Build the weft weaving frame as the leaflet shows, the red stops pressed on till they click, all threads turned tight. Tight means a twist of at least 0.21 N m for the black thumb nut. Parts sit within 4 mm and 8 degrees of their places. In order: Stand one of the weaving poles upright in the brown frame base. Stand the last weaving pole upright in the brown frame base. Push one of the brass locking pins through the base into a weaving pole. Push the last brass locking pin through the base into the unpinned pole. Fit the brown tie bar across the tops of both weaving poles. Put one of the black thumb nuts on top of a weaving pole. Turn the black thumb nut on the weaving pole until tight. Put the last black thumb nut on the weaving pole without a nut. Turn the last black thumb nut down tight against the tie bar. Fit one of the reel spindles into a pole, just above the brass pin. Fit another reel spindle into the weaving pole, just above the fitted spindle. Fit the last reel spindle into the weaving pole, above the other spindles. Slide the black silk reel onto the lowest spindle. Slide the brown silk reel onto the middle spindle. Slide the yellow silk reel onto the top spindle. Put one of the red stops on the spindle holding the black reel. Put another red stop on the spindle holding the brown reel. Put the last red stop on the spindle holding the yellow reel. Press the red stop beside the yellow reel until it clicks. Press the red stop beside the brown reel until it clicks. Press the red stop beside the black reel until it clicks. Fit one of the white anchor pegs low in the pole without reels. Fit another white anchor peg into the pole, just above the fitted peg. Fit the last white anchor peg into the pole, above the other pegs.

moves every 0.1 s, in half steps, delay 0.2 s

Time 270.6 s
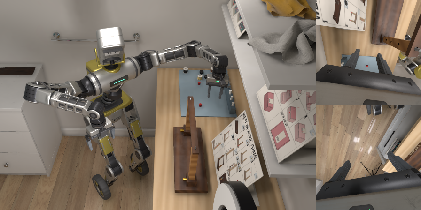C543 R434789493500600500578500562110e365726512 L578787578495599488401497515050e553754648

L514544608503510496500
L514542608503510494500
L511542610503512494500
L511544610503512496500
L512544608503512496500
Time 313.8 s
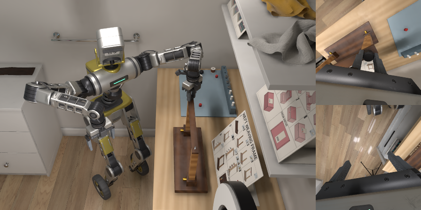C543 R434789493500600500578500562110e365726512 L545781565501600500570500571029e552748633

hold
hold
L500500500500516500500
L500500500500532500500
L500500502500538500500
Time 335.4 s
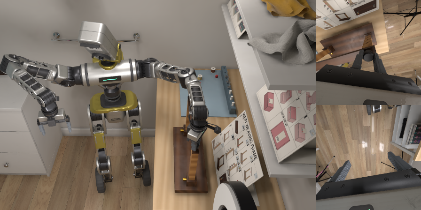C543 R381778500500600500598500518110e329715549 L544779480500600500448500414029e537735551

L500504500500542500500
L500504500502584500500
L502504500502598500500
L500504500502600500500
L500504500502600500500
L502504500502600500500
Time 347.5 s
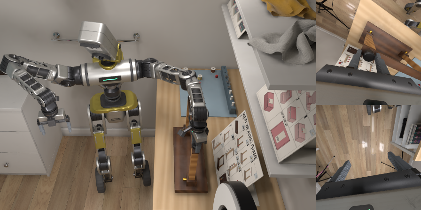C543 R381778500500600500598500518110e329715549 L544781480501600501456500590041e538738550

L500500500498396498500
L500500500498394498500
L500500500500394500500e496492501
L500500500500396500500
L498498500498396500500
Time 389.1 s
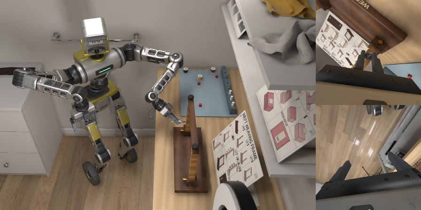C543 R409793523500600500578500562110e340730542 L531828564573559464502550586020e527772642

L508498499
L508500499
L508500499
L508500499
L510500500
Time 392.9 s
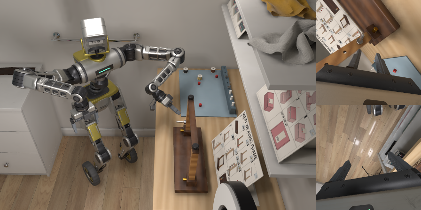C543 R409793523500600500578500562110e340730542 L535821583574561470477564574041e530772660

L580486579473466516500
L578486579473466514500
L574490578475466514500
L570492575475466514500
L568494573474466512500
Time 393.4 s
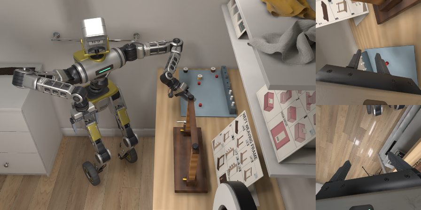C543 R409793523500600500578500562110e340730542 L557817605573565478448573543041e527773688

L567498573474466510500
L567498573474466510500
L565498570474464510500
L563500570474464510500
L563500570476466510500
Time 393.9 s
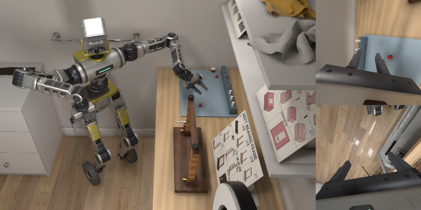C543 R409793523500600500578500562110e340730542 L575816625572568485432573504041e520774703

L565498572474466510500
L563500572474464510500
L559500571474466510500
L553502570472468509500
Re500500500 L548504571470468507500e482508521
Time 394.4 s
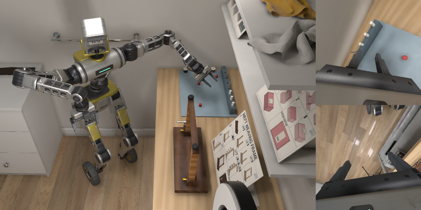C543 R409793523500600500578500562110e340730542 L592817645569571492431562463041e515773710

L544506571468470507500
L543506570466472508500
L540508572468472509500
L543506570468470509500
L543506570466470508500
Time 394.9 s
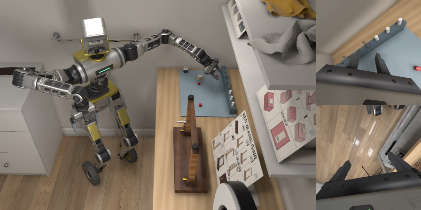C543 R409793523500600500578500562110e340730542 L604818665566574489443540428041e511775715

L543506570466472506500
L541508570468472507500
L540512564470472509500
L533518553474478508500
L525522541481484505500
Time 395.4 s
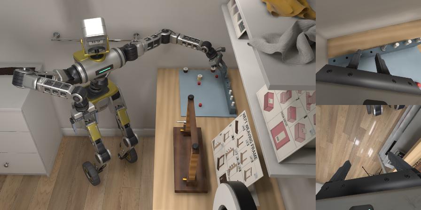C543 R409793523500600500578500562110e340730542 L615821684564575483464510407041e511775715

L514522525489490502500
L506518511496494501500
L501510504
hold
hold
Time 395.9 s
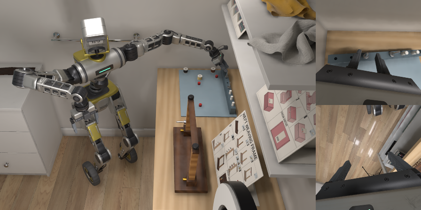C543 R409793523500600500578500562110e340730542 L619825691564575482473500404041e513775712

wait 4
L502504498
L502512498
L504522499
L506530499500500498500
L507538497
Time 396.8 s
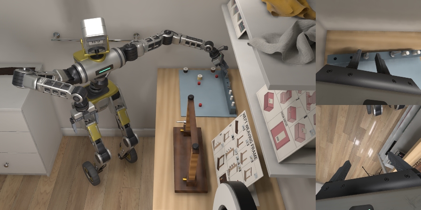C543 R409793523500600500578500562110e340730542 L619827691564575482473500404041e514775712

L509542497
L508540499
L506534499
L504522499
L502512498
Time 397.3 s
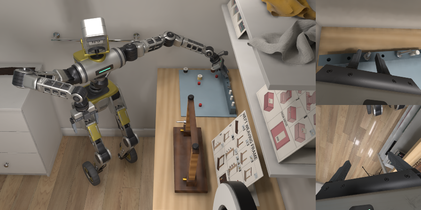C543 R409793523500600500578500562110e340730542 L622838690565574482473500404041e518775706

L500506500
L500502500
hold
hold
L500500500500500500460
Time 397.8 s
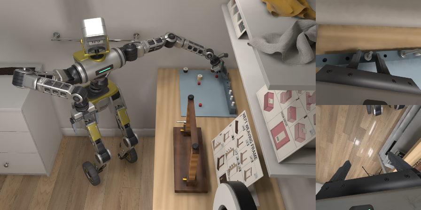C543 R409793523500600500578500562110e340730542 L622840690565574482473500404041e518776705

hold
hold
hold
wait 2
L500492500
L500480500
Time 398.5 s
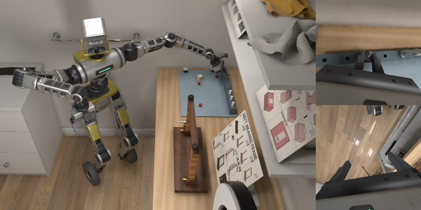C543 R409793523500600500578500562110e340730542 L622840690565574482473500404020e518776705

L500462500
L500446498
L496434497
L493432491502504498500
L483442479509510495500
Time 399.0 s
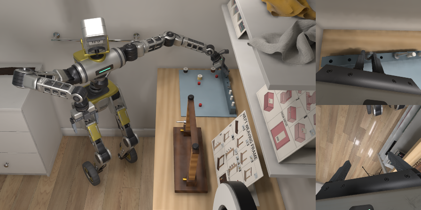C543 R409793523500600500578500562110e340730542 L622829689565574482473500404020e516775709

L474454463515516495500
L463468447519522493500e480508521
L454480435524528492500e482508519
L451484433526530490500e485506514
L449486430526530490500e490502510
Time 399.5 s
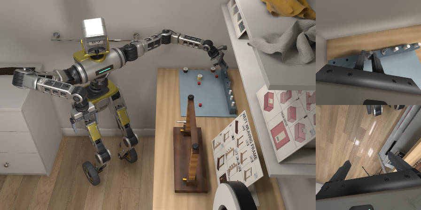C543 R409793523500600500578500562110e340730542 L614817678566573482457517411020e511775715

L449488430526530492500e495502505
L449488430526532492500
L451486431526532490500
L449486430526530490500
L449488430528530491500
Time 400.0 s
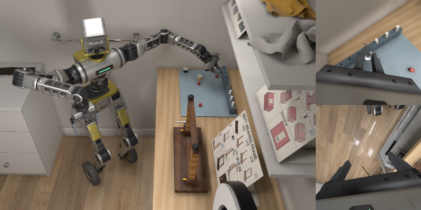C543 R409793523500600500578500562110e340730542 L601813660567572481438540432020e509776717

L449488432528530491500
L447490434526530490500
L444490435524530488500
L444490437526530488500
L444492437526528488500
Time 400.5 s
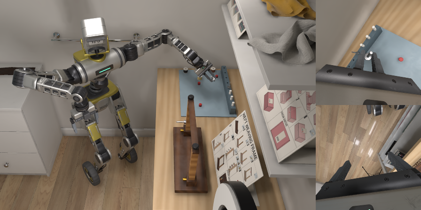C543 R409793523500600500578500562110e340730542 L585810640569570480428562468020e512774714

L442492437525528486500
L442492437527530486500
L444492437527530486500
L444492437526528488500
L442492437526528488500
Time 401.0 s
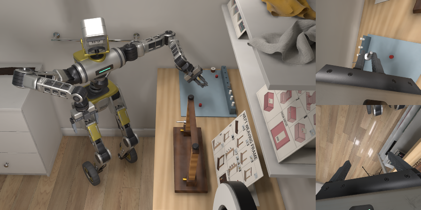C543 R409793523500600500578500562110e340730542 L570807622572566478433574506020e518773705

Re500500500 L442492437527530486500e528486446
L444492437525530486500
L444490437525528486500
L442494437527528486500
L442494435527528486500
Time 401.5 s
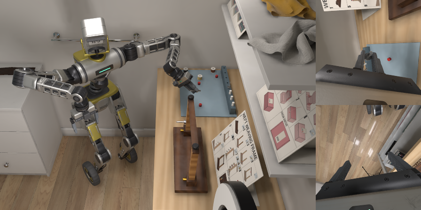C543 R409793523500600500578500562110e340730542 L554805604573563474449575542020e526770690

L442492435525528486500e514478419
L444492437525530486500
L444492437527530486500
L444492437527528486500
L446492438525528486500
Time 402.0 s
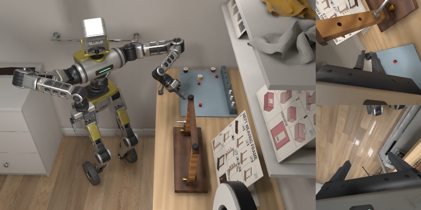C543 R409793523500600500578500562110e340730542 L538803587574561470475566571020e530765668

L450494440523528486500
L464498449518522489500
L483502460514516492500
L496504475509510495500
L504504487
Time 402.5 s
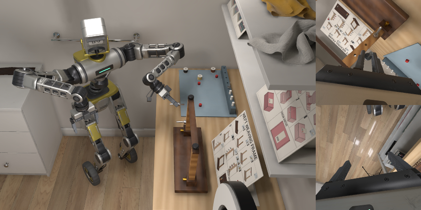C543 R409793523500600500578500562110e340730542 L528802572573559466498552585020e528761651

L505502495500502500500
hold
hold
hold
hold
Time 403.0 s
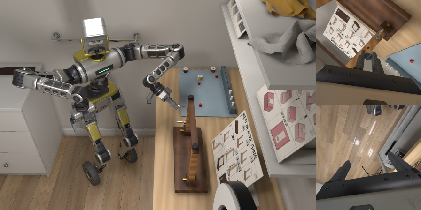C543 R409793523500600500578500562110e340730542 L528803570573559465502550587020e528761649

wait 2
L500504498
L501510494
L502518490
L502526486
L505530485500502500500
L507532483
L507526485
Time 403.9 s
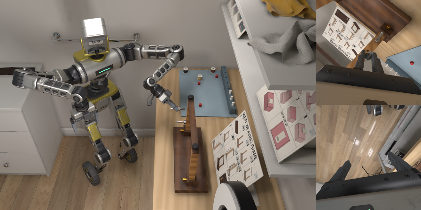C543 R409793523500600500578500562110e340730542 L529807567573559465502550587020e528764646

L506518491
L505510495
hold
hold
L500500500
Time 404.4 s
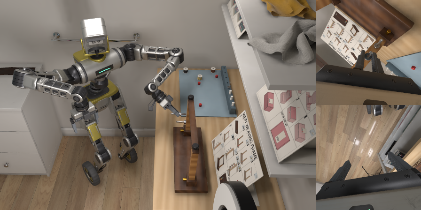C543 R409793523500600500578500562110e340730542 L531813564572559464502550587020e527766645

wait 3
L502500500
L504500501
L506500501
L506500499
L506500499
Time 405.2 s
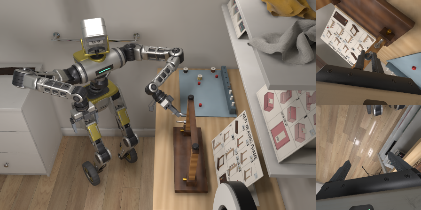C543 R409793523500600500578500562110e340730542 L531813565572559464502550587020e528766645

L508500499
L510500500
L510500500
L510500500
L510500500
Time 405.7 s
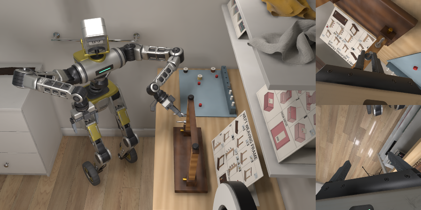C543 R409793523500600500578500562110e340730542 L534813564572559464502550587020e528766646

L510500500
L510500500
L510500500
L510500500
L510500500
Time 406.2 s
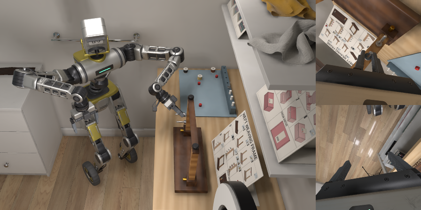C543 R409793523500600500578500562110e340730542 L537813564572559464502550587020e528766647

L510500500
L510500500
L508500499
hold
L500500500500500500500
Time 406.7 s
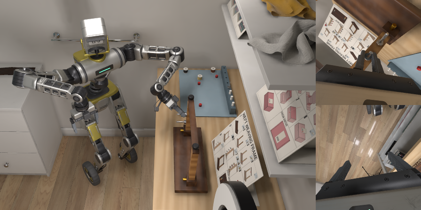C543 R409793523500600500578500562110e340730542 L538813564572559464502550587020e528766648

hold
hold
L502500500
hold
hold
L502500500500500500521
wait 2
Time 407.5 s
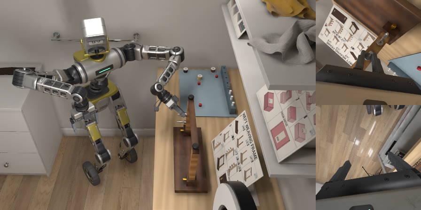C543 R409793523500600500578500562110e340730542 L539813564572559464503550587040e528766649

L494500501
L487498502
L473496503
L459494505
L448492507500498500500
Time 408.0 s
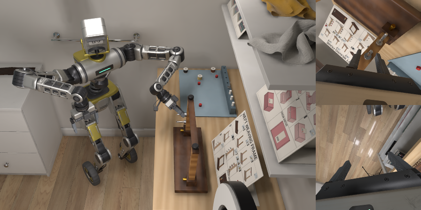C543 R409793523500600500578500562110e340730542 L537813565572559464502550587041e528766648

L444490508
L457490515495494503500
L479494525490490508500
L510498534486482512500
L535500543481476515500
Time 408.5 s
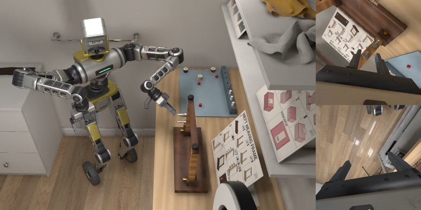C543 R409793523500600500578500562110e340730542 L524810568572559465499552585041e527765644

L551502547477474516500
L556502550477472518500
L558502551477472518500
L556502550475472518500
L556502550475472518500
